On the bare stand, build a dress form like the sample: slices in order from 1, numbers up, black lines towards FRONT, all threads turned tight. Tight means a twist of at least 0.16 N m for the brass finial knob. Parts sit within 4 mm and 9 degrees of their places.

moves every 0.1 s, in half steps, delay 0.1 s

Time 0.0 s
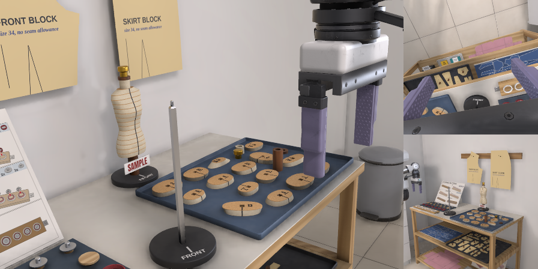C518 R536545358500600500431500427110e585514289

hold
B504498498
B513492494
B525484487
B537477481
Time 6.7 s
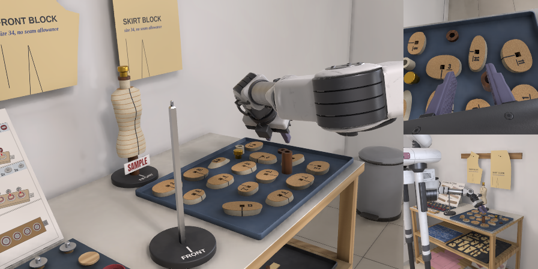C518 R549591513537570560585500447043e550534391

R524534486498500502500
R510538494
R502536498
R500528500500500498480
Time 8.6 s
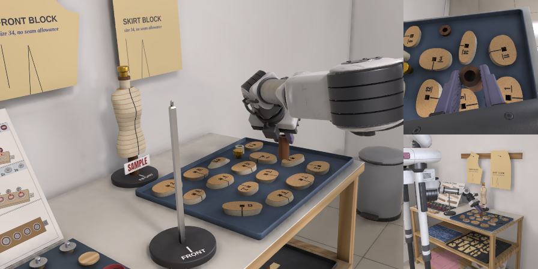C518 R548585502533571562588500453027e553529379

R453432426500474500500e535446422
R453434424500472500500
R453436424500472498500
R451436423500472500500
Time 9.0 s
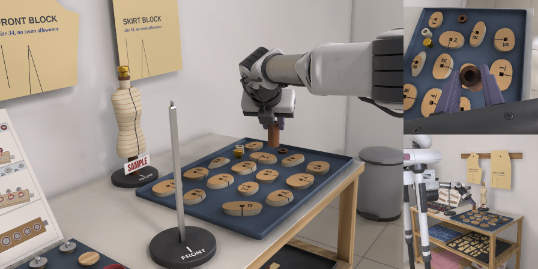C518 R538571486520571568596500472027e561518364

R451440423500472500500
R451440421500472500500
R451440421500472500500
R449440419500472500500
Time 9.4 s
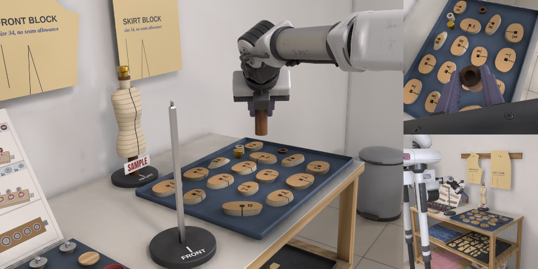C518 R527558469505571570600500492027e572511351

R449442419500472500500
R449444419500470500500
R447444419500470500500e546460470
R447444417500472500500
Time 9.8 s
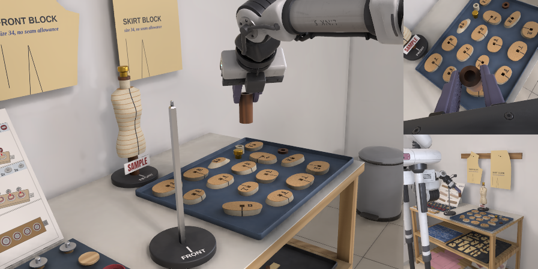C518 R517546452490571570599500514027e582504344

R447444417500472500500
R447448417500470500500
R447446417500470500500
R445450415500472500500
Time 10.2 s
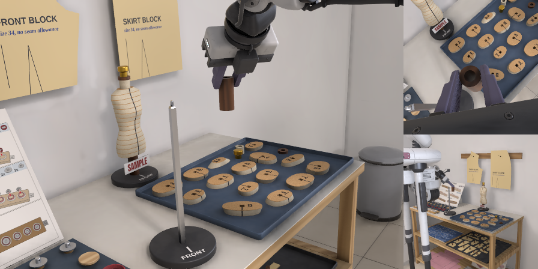C518 R506534434476571566594500534027e591498340

R445452413500476500500
R449462419500482500500
R453472428500488502500
R465486448500494502500
